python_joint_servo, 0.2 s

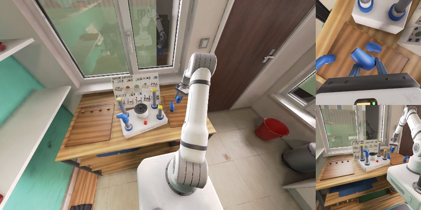R joints 22 48 85 12 62 -152, 597 -170 129, -16 27 -95, 84 54 1, 41. Torso joints 521. Base. Head -12 49. Camera 0 134 790, 65 -13 -75, -20 -98 0
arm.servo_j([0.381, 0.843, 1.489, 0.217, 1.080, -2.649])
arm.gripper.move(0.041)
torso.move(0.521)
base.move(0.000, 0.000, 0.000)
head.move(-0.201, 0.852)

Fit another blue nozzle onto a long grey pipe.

arm.servo_j([0.359, 0.741, 1.545, 0.239, 1.116, -2.552])
arm.gripper.move(0.029)
